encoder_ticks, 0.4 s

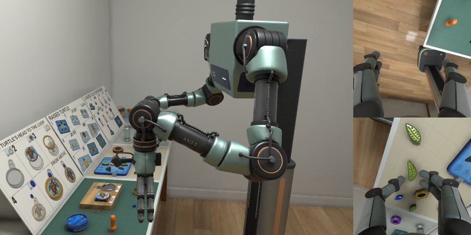R joints -16 37 105 35 -86 -11, 342 -400 53, 0 0 -100, 94 33 0, 30, tips 0 -24 145, 12 23 146, -12 23 146. L joints 3 30 115 33 -115 104, 409 344 187, 0 0 -100, 0 -100 0, 126, tips 0 75 145, 12 -74 147, -12 -74 147. Torso joints 839. Base. Camera 445 1086 615, -15 -96 -26, -99 14 4
1868,2467,3239,2449,1068,1926,30,0,-24,145,12,23,146,-12,23,146,2084,2390,3359,2429,742,3227,126,0,75,145,12,-74,147,-12,-74,147,839,0,0,2048

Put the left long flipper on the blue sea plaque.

1873,2450,3218,2433,1079,1911,31,0,-24,145,12,24,147,-12,24,147,2083,2390,3360,2429,742,3227,126,0,75,145,12,-74,147,-12,-74,147,839,0,0,2048
